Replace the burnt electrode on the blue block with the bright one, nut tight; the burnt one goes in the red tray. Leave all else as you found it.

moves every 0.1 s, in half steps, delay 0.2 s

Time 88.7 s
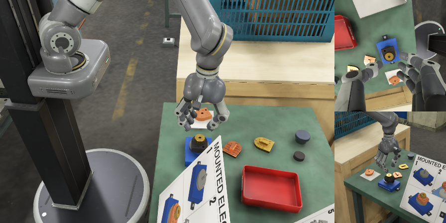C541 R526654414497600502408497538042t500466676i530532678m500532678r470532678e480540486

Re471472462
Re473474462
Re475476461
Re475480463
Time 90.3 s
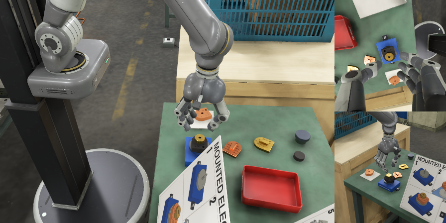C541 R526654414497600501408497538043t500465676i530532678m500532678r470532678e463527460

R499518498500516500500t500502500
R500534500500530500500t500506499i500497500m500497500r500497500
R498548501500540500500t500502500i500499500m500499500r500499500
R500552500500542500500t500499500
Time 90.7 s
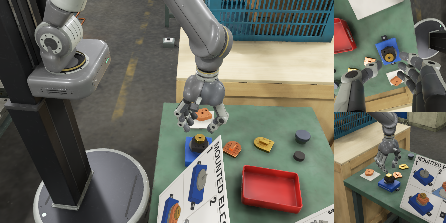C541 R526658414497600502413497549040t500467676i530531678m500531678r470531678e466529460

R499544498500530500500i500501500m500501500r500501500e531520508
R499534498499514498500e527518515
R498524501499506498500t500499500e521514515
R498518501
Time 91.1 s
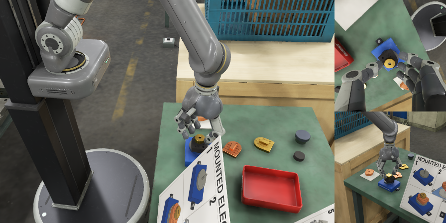C541 R526668413498600502426497568040t500467676i530531678m500531678r470531678e473533461

R500510500
hold
hold
R501500502500498500500t500503500i500496500m500496500r500496500
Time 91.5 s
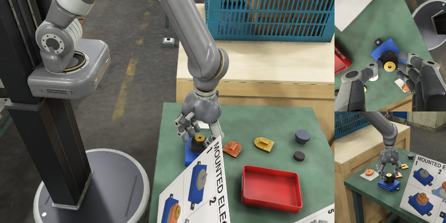C541 R526671413498600502427497568041t500467675i530531678m500531678r470531678e475535462

Rt500510500i500490500m500490500r500490500e508504512
Rt500507498i500496499m500496499r500496499
R501498502500498500500t500519494i500490497m500490497r500490497
R500500500500496500500t500528488i500486495m500486495r500486495e505502509
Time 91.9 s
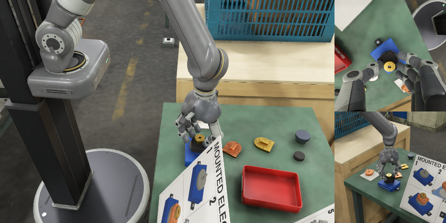C541 R526671414498600502427497568029t500472675i530524678m500524678r470524678e476535464

R501498502500492500500t500531486i500485495m500484495r500485495e504502507
R497498505501470502500t500529487i500489497m500482495r500489497e495496495
R495498505500444500500t500528487i500493498m500479493r500493498
R493498504500418500500t500527488i500497500m500478493r500497500
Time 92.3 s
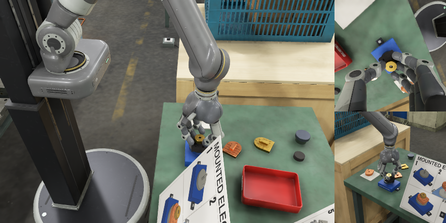C541 R527671413498600502419497559025t500478674i530510673m500526678r470510673e476535464

R493498504500398500500t500524490i500500501m500479494r500500501
R492498502500388500500t500522491i500502501m500480494r500502501
R490498501500386500500t500519492i500503501m500481494r500503501
R492498500500386500500t500517493i500504501m500483495r500504501
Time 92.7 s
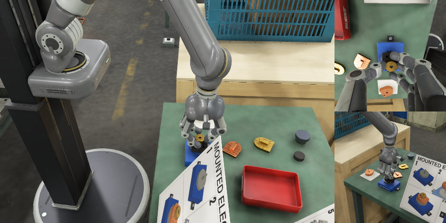C541 R527671413497600500401497490025t500478674i530508673m500526678r470508673e473534459

R491498498500386500500t500516494i500504501m500484495r500504501
R493500496500386500500t500515495i500503502m500485496r500503502e473490462
R493500496502386499500i500502501r500502501
R494498493502388499500t500516494
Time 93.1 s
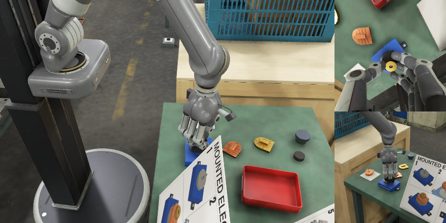C541 R527671414498600497444497417025t500477675i530512674m500525678r470512674e468532452

R497500495500388500500t500516494
R497500495500388500500t500515494m500487496
R498500492500392500500i500501500r500501500
R500500492500392500500t500514495
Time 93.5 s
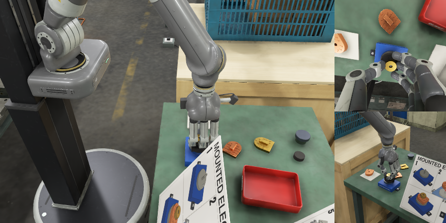C541 R526670414501600497527497404025t500476675i530513675m500525678r470513675e464531445

R500500494500392500500
R500500494502392499500
R502500493502392499500
R503500495499392498500
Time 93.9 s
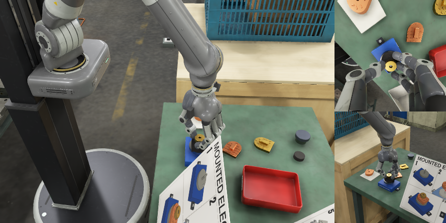C541 R526670414502600499589497455025t500476675i530514675m500525678r470514675e460531439

R503500497499392498500e480510458
R505500496500392500500
R505500496500392500500
R504500499500392500500
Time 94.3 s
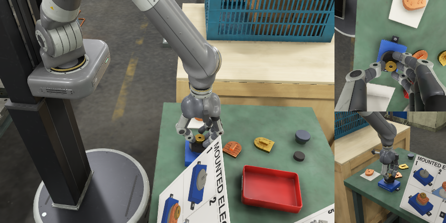C541 R526670414503600501593497535025t500476675i530514675m500525678r470514675e455532430

R504498501500392500500
R504500501500392500500t500516494i500498500m500485496r500498500
R503500503500390500500
R503500503502390499500i500499500r500499500
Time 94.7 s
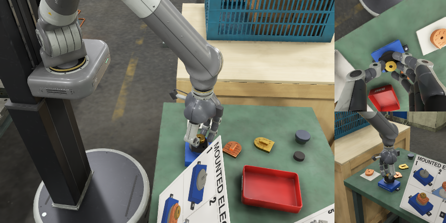C541 R526670413501600502537497593025t500476675i530514675m500525678r470514675e453535423

R501500504502392499500t500515495
R501500504500392500500t500514496i500501501m500486496r500501501e486520464
R499500504500392500500t500513496e475538438
R497500505500396500500t500512496i500502501m500487496r500502501e466554422
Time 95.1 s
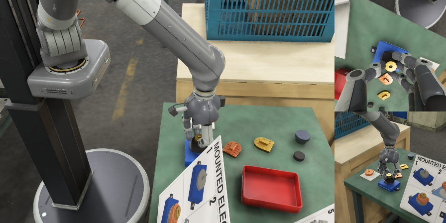C541 R526670413499600503456497590026t500476675i530513675m500525678r470513675e450539415

R497500503500412500500t500512496m500488496
R497500503500436500500t500510497i500502501m500489497r500502501e489522476
R497500503500466500500t500509497i500502500m500490497r500502500
hold
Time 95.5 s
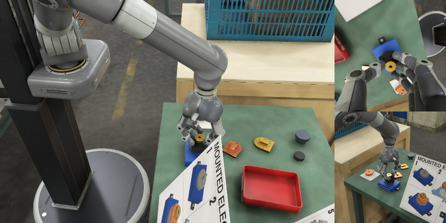C541 R526670413498600501410497544026t500475676i530515676m500525678r470515676e445547404

Rt500509497i500502500r500502500
R497500503t500510497i500501500r500501500
Rt500508498i500499500m500492498r500499500
Rt500502499i500499500m500498499r500499500
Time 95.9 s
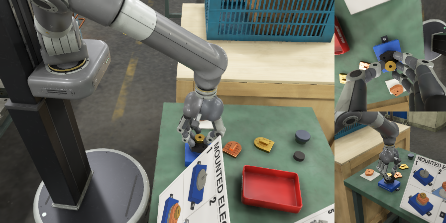C541 R526670413498600501408497540027t500475676i530516676m500525678r470516676e445548404

Rt500499500i500501500m500501500r500501500
Rt500498500i500503500m500503500r500503500
R498502501500502500500t500497500i500504500m500504500r500504500
R498502501500504500500t500496500i500506500m500505500r500506500
R498500501500510500500t500494500i500510501r500510501
R500498500500532500500t500494500i500509502m500502500r500509502
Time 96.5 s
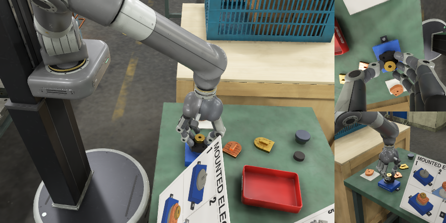C541 R526670413498600501409497541034t500471676i530519676m500528678r470520676e445548404

R501500502500558500500t500498500i500507502r500507502e509486516
R501500502501582502500i500504501r500504501e524460551
R501500502501598502500e535448575
R504498499500604500500t500501500
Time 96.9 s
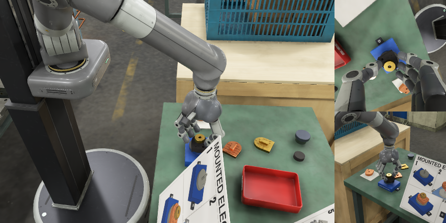C541 R526670414498600503434497575040t500467676i530529678m500530678r470529678e447543409

R501498498500604500500
R499500498500606500500
R501500502498606501500
R501500502498604501500
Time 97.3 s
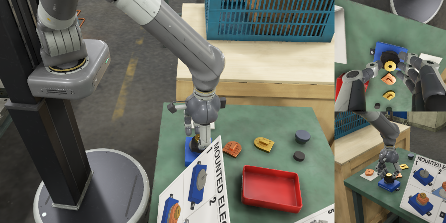C541 R526670413500600503510497599040t500467676i530530678m500530678r470530678e451537420

R502498499500604500500
R499498498500604500500
R500500500500604500500
R500500500500606500500
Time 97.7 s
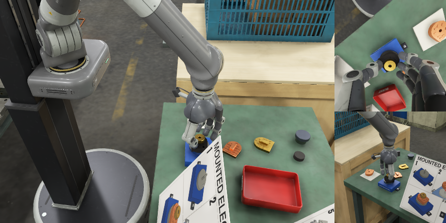C541 R526670413502600502579497561039t500468676i530530678m500530678r470530678e454534427

R500500500500606500500
R500500500500604500500
R500500500500604500500
R499500498500604500500
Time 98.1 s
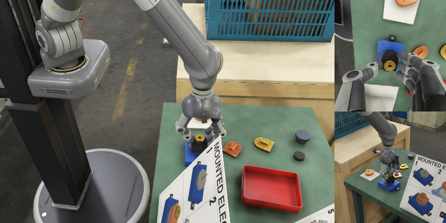C541 R526670413503600500599497483039t500468676i530530678m500530678r470530678e458531435

R499500498498604501500e516496529
R500498500498606501500
R500498500500606500500
R500500500500606500500
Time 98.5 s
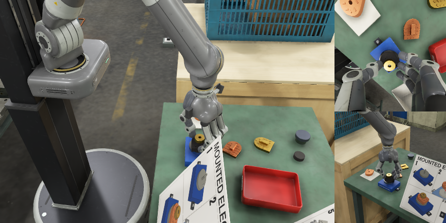C541 R526670413502600498555497417039t500468676i530530678m500530678r470530678e462531442

R498500501500606500500
R498500501500608500500
R498500501498610501500
R498500501498610501500
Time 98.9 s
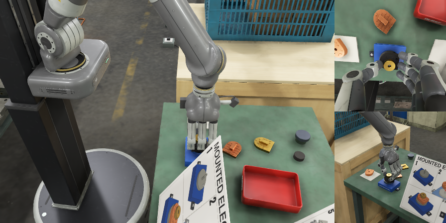C541 R526670413500600498475498403039t500468676i530530678m500530678r470530678e466531449

R500500500500610500500e516506522
R500500500500610500500
R500500500500610500500
R501500502500610500500
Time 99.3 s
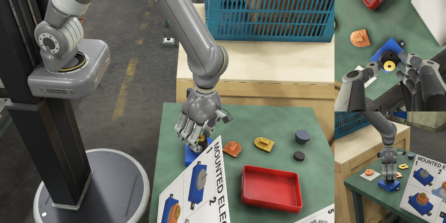C541 R526670413498600499410497456039t500468676i530530678m500530678r470530678e470532455

R499500502501610502500
R500500500501604502500
R501500502498586501500e512508522
R501502502498560501500
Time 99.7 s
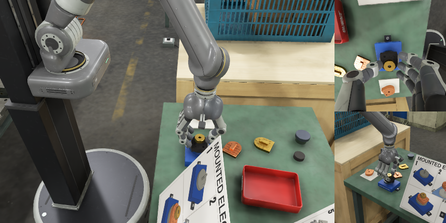C541 R526670413497600502408497538039t500468676i530530678m500530678r470530678e475534462

R498500501500528500500
R499500498500508500500
R499500498500500500500
hold
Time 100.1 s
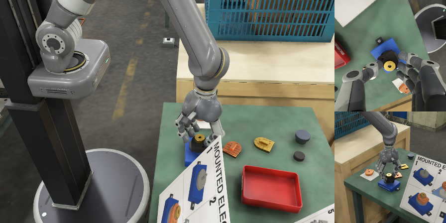C541 R526670414498600502422497563039t500468676i530530678m500530678r470530678e475535464

Rt500506500i500495500m500494500r500495500
hold
R501500502i500495500m500494500r500495500
R501500502500498500500t500501500i500495500m500494500r500495500
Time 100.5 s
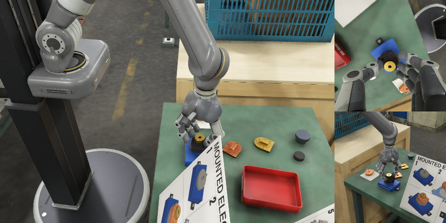C541 R526670414498600502422497562032t500471676i530527678m500527678r470527678e476535464

Rt500502499i500499500m500499499r500499500
R498498501500496500500t500516495i500494498m500493498r500494498
R498500501500488500500t500528489i500489496m500487495r500488496
R498500501500466500500t500533485i500485495m500483494r500485495
